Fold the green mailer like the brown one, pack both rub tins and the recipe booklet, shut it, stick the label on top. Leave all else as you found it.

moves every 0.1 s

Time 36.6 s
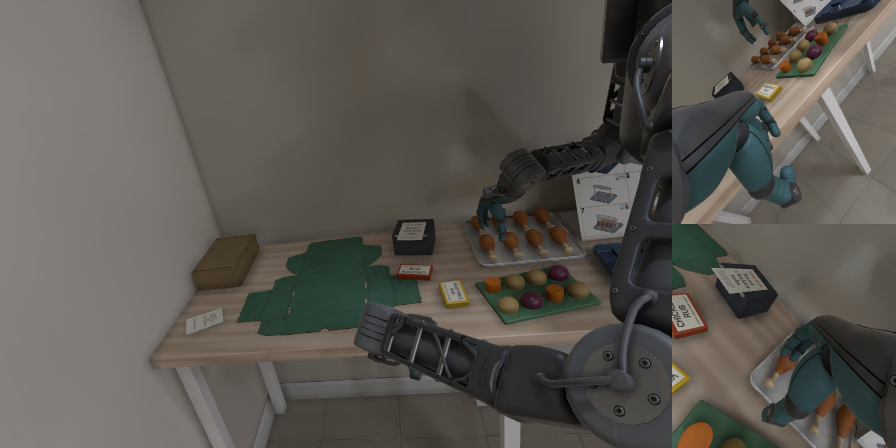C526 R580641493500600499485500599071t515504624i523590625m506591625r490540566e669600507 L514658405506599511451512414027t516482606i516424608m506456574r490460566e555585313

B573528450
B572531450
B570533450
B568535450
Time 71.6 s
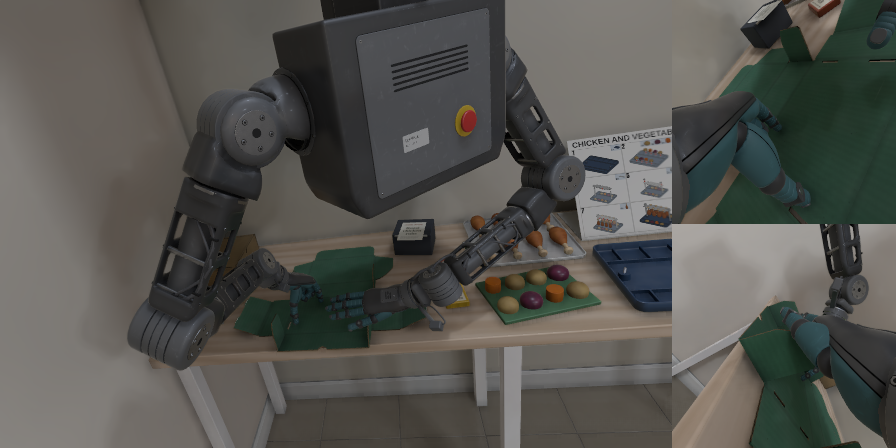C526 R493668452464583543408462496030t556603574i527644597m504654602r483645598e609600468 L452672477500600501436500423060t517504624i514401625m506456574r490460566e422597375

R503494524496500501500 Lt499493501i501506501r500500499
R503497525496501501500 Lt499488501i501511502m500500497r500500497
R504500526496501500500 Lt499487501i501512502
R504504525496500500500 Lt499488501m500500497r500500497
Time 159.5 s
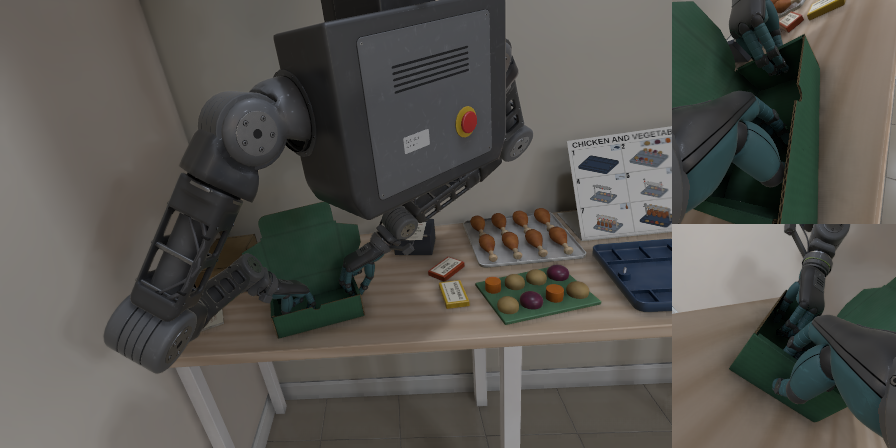C526 R487665480477597499405477480005t516538623i523559624m506559624r490542552e599587513 L448671468500600501423501436027t520474624i523432625m506432625r490460566e417592370

R502504500499500490500t503528486i498487495m499487493e485493516 L499482504499490501500t503519500i501480499m500487500
R500502500500500485500e476493520 L499466512500487500500t498512500i501484499m500492500
R499502500501500482500 L497459515501487500500t494502499i500501500m500499500
R499502499502500480500t503526488m499487494 L497459515500488500500t493496500i500506501
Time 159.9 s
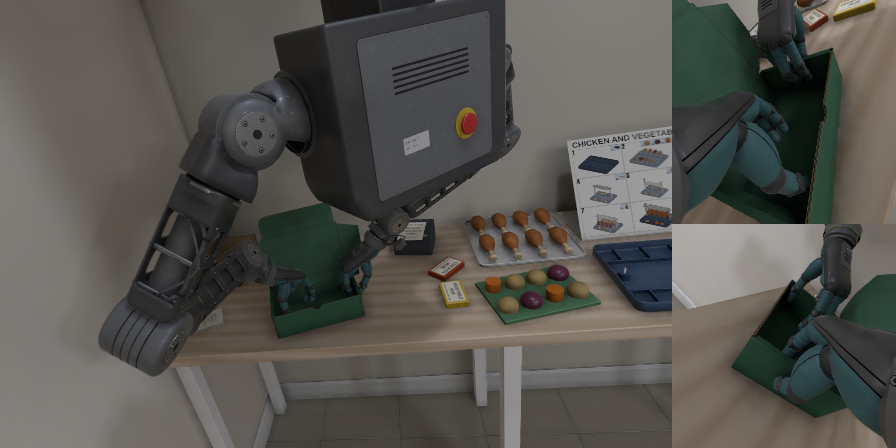C526 R487665480493600500402493481003t516540623i524559624m506559624r490543556e592586519 L448660471500600500434500425060t520491625i524413625m506419625r490460566e416592369

R499502499503500481500t503525488 L493462512500490500500i500507501m500501500
R500502499502500487500t503525488i498488496m499488495 L478472501501498498500i500503500
Rt503524489i498490496m500490496r500500499 L463483487501507496500
R501502500500500498500t503523490i498491497m500491497 L452491479501512494500t499499500
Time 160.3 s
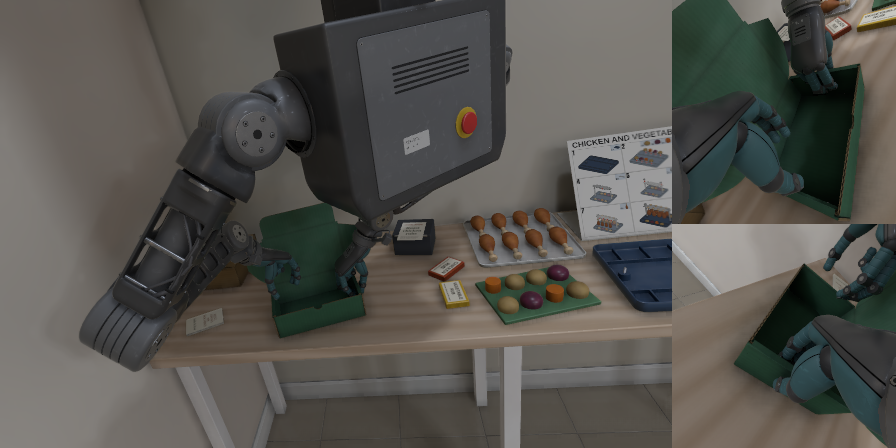C526 R487665480510599502402511481004t516539623i524558624m506558624r490543556e584586521 L440648472503600500437502422053t516487625i524420625m506419625r490460566e410585367

R501502500t503522490m500492497 L451493478501514494500e482475491
Ri499492497 L451494477501514494500e488482494
Rt502521491m499493497 L455494479501513494500
Ri499493498 L471497486501508496500
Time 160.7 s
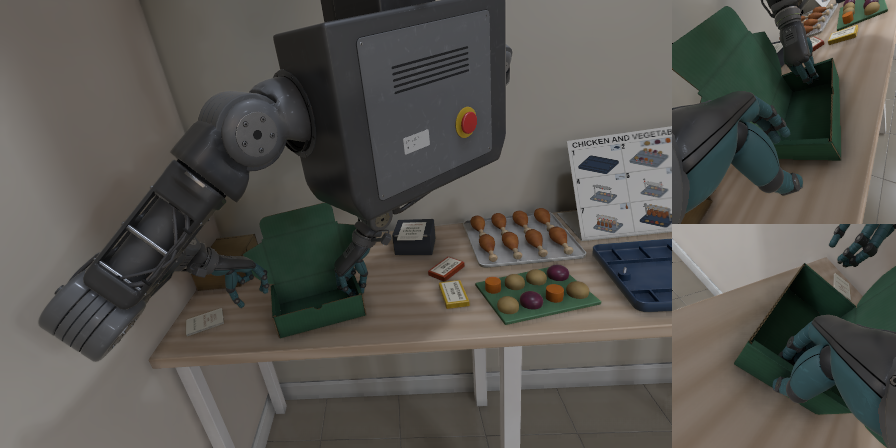C526 R487665480511599502402511481004t516539623i523558624m506558624r490543555e584586521 L420645463511599501424509435052t515487625i524420625m506419625r490460566e404577364

L489499495501504498500
Rm500494498
hold
hold
hold
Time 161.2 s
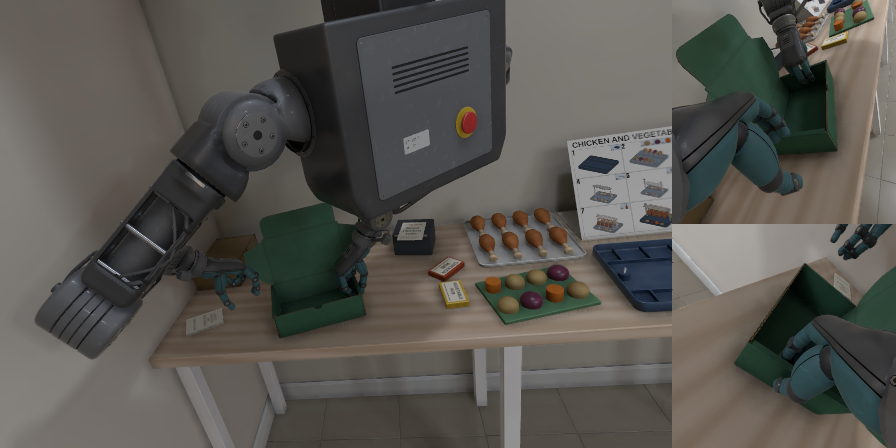C526 R488665480511599502403511481004t516539623i523558625m506558624r490543555e584586521 L417644462513599501422511438052t515487625i524420625m506420625r490460566e404576364

hold
L501502500
hold
hold
hold
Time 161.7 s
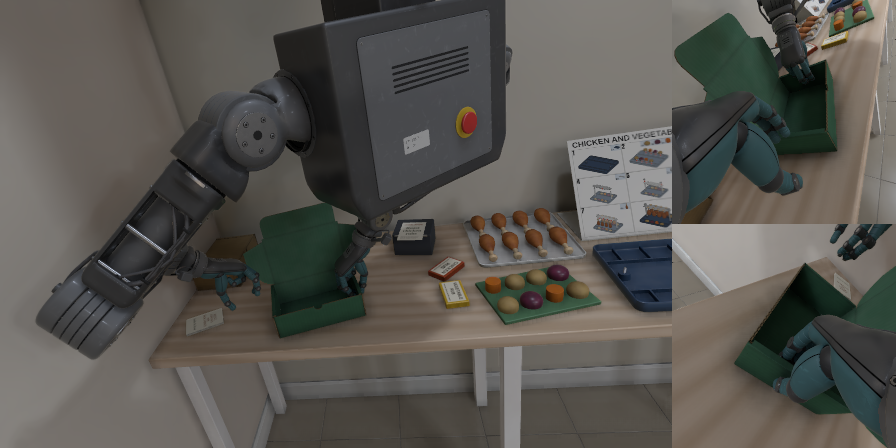C526 R488665480511599502403511481004t516539623i523558625m506558624r490543555e584586521 L417645462513599501422511438052t515487625i524420625m506420625r490460566e404577364

R505502498500504500500 L502501507500504500500
R510502495500508500500 L505501515500508500500
R514502493500510500500 L507500520500510500500
R515502493500511500500 L508500519499510500500
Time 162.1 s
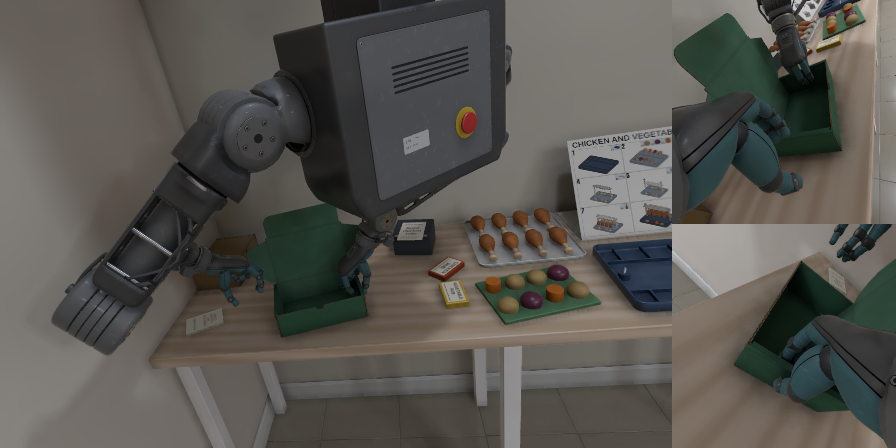C526 R490665479511599501401511489004t515539623i523558625m506559624r490543555e588587519 L419645467513599500417511446052t515487625i524420625m506420625r490460566e404581371

R514502493500511499500 L508500519500510500500
R513502494500511499500 L509500520500511500500
R512502494500511500500 L509500520500511500500
R513502494500511500500 L509501521500510500500
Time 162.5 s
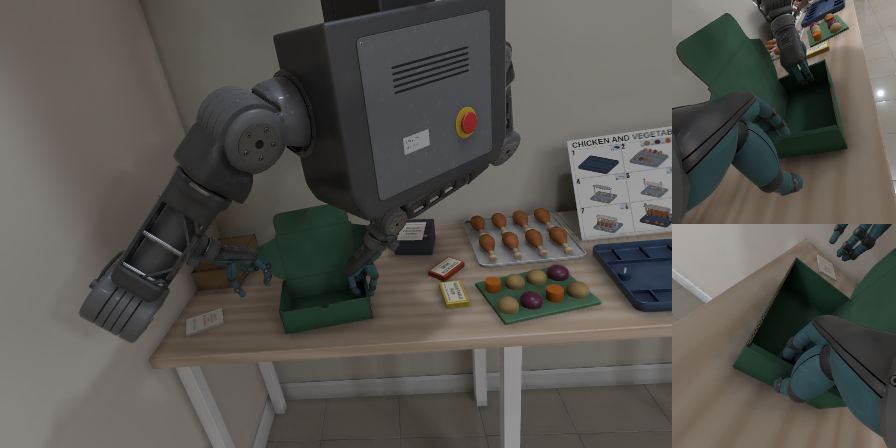C526 R495665476511599499401511504004t515539623i523558625m506559624r490543555e593590514 L422645475512599498409510459052t515487625i524420625m506420625r490460566e405585382

R513502493500511499500e510503491 L510501520500510500500
R511502494500510499500t505521491 L511500519500510500500
R507502496500507500500 L507500512
hold
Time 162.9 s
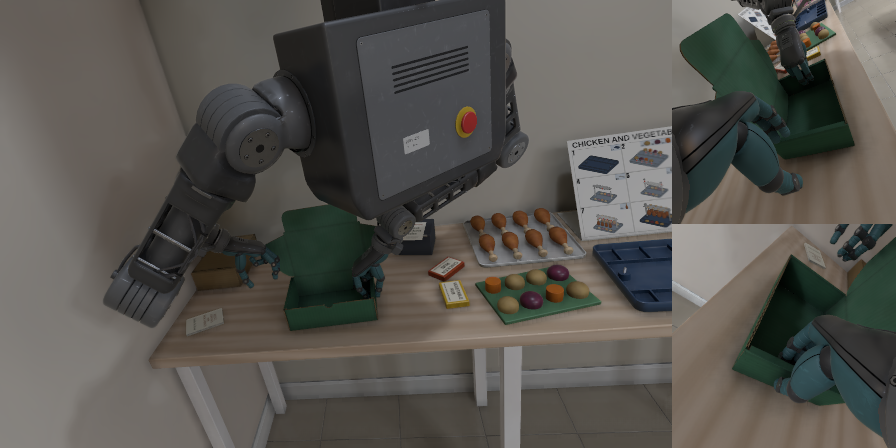C526 R498665474511599498402511517004t515539623i523558625m506560625r490543555e596591511 L426644483512599496405511471052t515487625i524420625m506420625r490460566e406588393

L500501499
hold
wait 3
L499499499
hold
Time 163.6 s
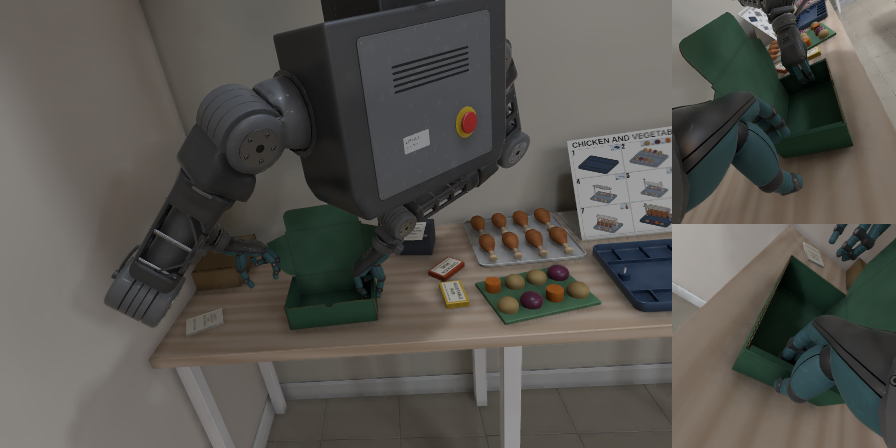C526 R498665474511599498402511517004t515539623i523558625m506560625r490543555e597591510 L426645482512599496405510470052t515487625i524420625m506420625r490460566e406588393

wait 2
R500500500500500500500
hold
Rt506521490
hold
Rt505518492m500492497
Rt502508497i499497499m500497499
Rt500499500i500501500m500501500
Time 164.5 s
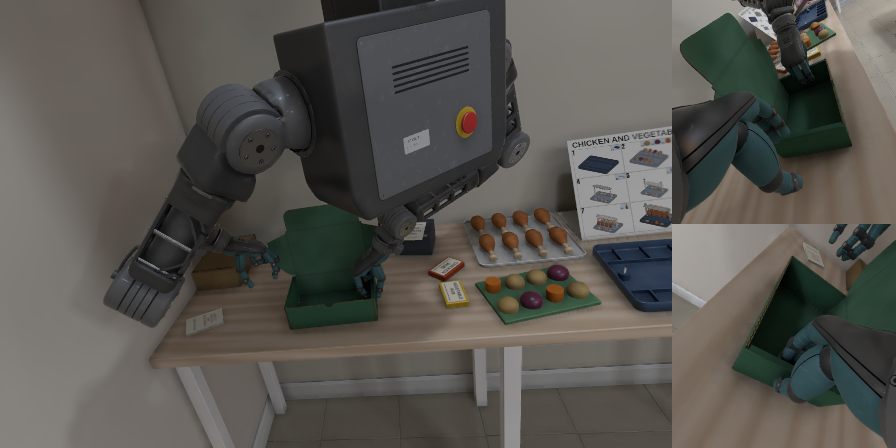C526 R498665474510599498402511517005t515539623i523558625m506560625r490543555e597591510 L426644482512599496405510470052t515487625i524420625m506420625r490460566e406588393

Rt500497500i500503500m500503500
Rt500496500i500505500m500505500
Rt500483500i501515500m500515500r500498504
Rt500472501i500524501m500523501r500499505
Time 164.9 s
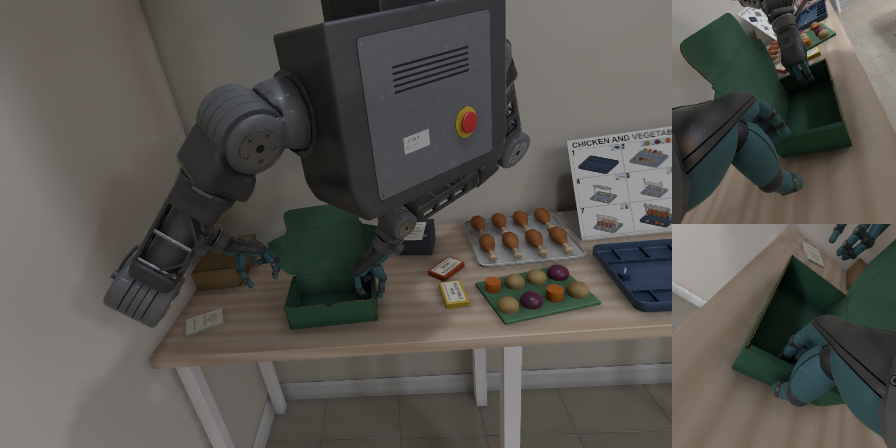C526 R498665474511599498402511517020t515532623i524565625m506567625r490542556e597591510 L426644482512599496405510470052t515487625i524420625m506420625r490460566e406588393

Rt500472501i500524501m500523501r500499506
Rm500514500r500499506
Rr500499506
Rr500498506
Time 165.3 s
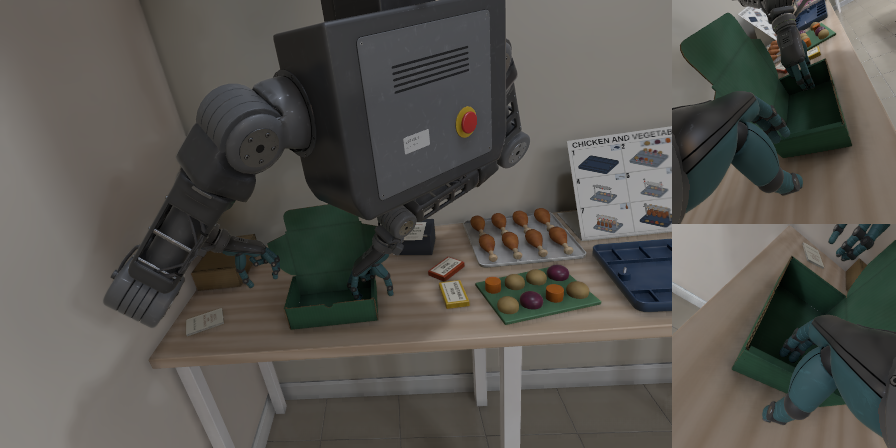C526 R498665474510599498402511517070t515504625i524589626m506590625r490541563e597591510 L426644482512599496405510470052t515487625i524420625m506420625r490460566e406588393

Rr500500505
Rr500500505
hold
L500500501
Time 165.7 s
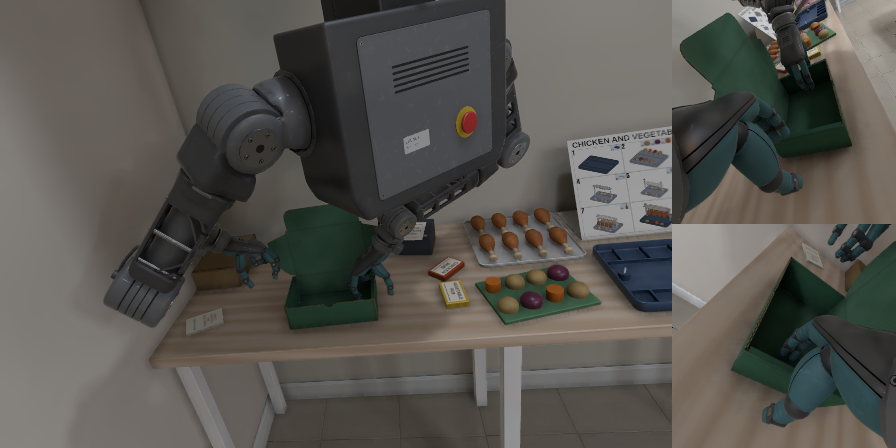C526 R498664474510599498402510517071t515504624i524589626m506590625r490539566e597591510 L426644482512599496405510470052t515487625i524420625m506420625r490460566e406588393

R503502500500497504500 L499498503499496497500
R504499500501492510500r499501503 L497495506497491493500
R506494500501490512500 L495494508495487490500
R505488500500491511500 L495494509495486489500
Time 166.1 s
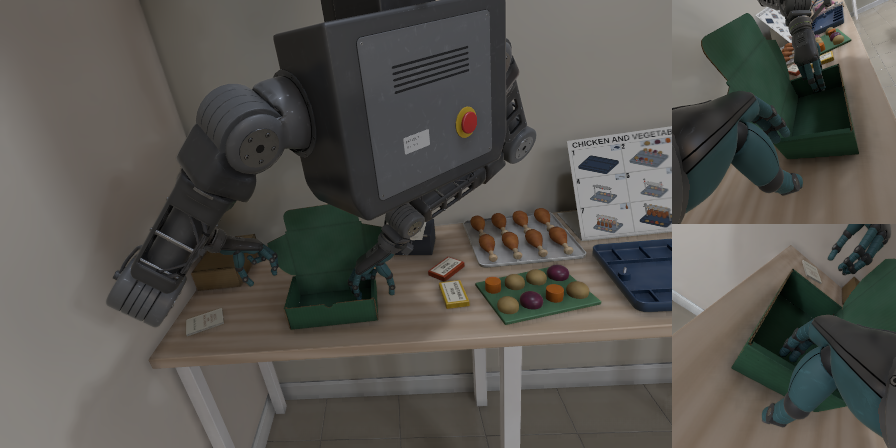C526 R499663474500600500400500509071t515504624i524589626m506590625r490540569e602588511 L425643484521598494410517460052t515487625i524420625m506420625r490460566e407589394

R502477500500494507500r500500498 L495494509495486489500
R500468500500498502500r501500497 L495494508496486489500
R504467498499504499500 L495494508496486489500
R512473496498511499500 L495494508495486489500
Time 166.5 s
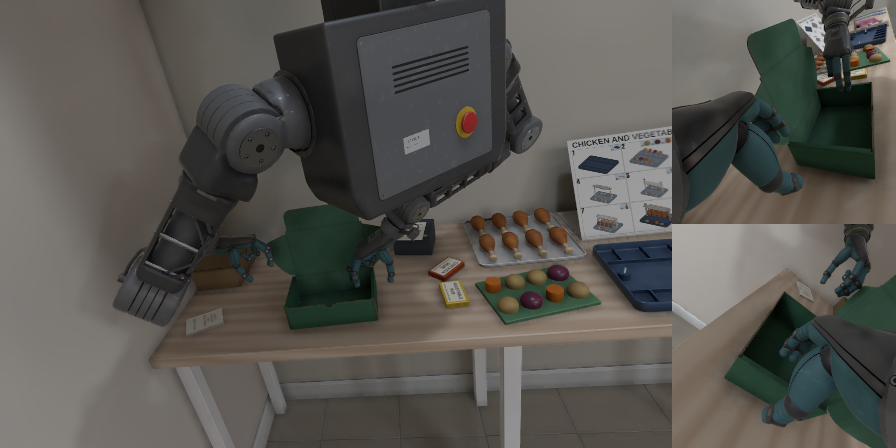C526 R500652474494600500400494506071t515504624i524589626m506590625r490540567e606583513 L424640488537593494423527442052t515487625i524420625m506420625r490460566e408590394

R518483493498516501500 L497494507495487489500
R520490493498518502500e520498485 L496494507495487490500
R522494492498518502500e519497485 L495494507496486490500
R525495493498518501500 L495494508496486490500
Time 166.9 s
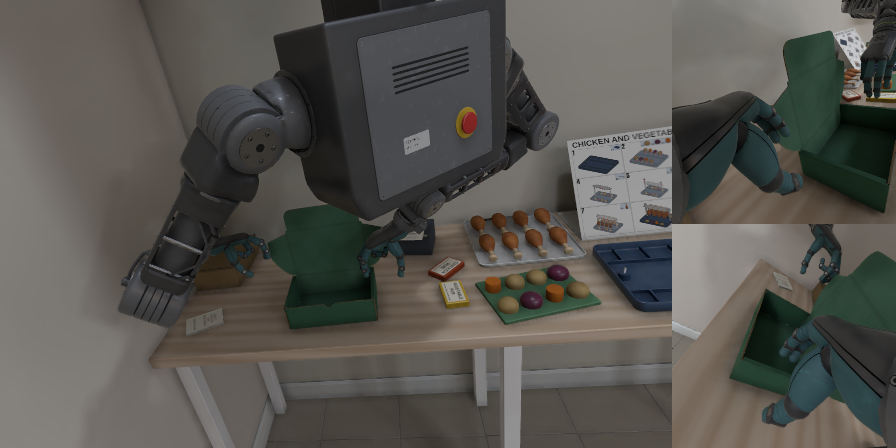C526 R508647471492600498405493530071t515504624i524589626m506590625r490540566e614581507 L423637491552585496441532426052t515487625i524420625m506420625r490460566e409591394

R533499494499513500500 L496495508495486489500
R542505497500505499500 L496495508495486489500
R547512501500495498500 L496494508496486489500
R547516503501487496500 L497494507496487490500
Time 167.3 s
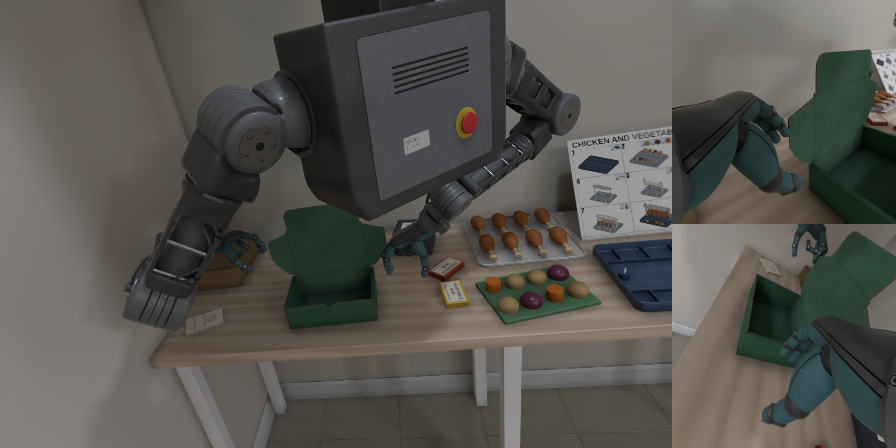C526 R524648469493600498408494538071t515504624i524589626m506590625r490540566e625572505 L422634494565576502462534414052t515487625i524420625m506420625r490460566e411593393

R545518505501483495500 L497496505497491493500
R545519505501482495500
R545519506501482496500
R543518505501482496500 L501501500500500500500
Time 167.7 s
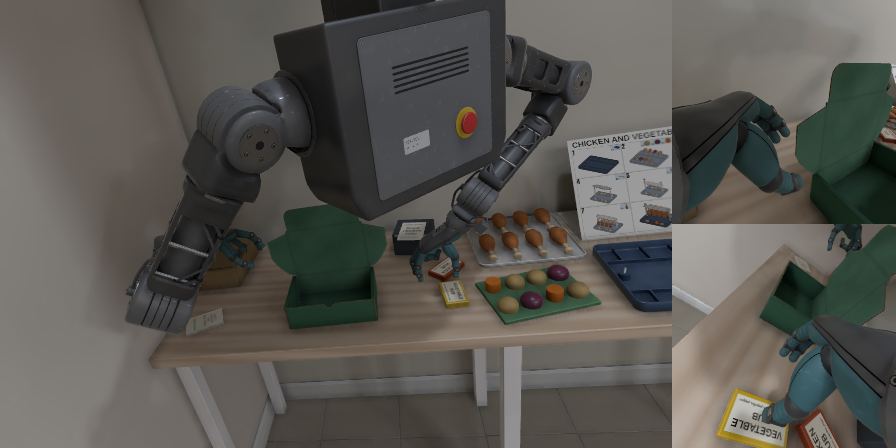C526 R542656471500600499401500514071t515504624i524589626m506590625r490540566e631556508 L421633496569572505471534410052t515487625i524420625m506420625r490460566e412593392

R530512503501487497500
R513505502
R502501500
hold
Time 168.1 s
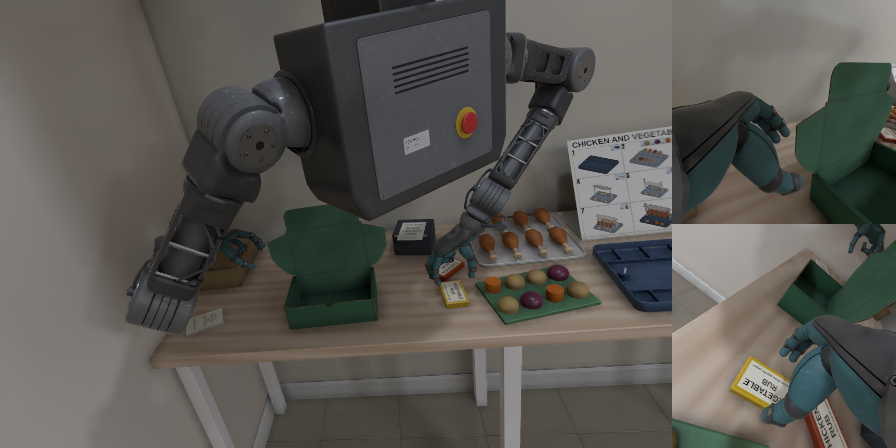C526 R550659471502600500400502503071t515504624i524589626m506590625r490540566e632551508 L421633496569572505471534410052t515487625i524420625m506420625r490460566e412594392

R500501500
R499509500
R499521499500500501500
R499528498
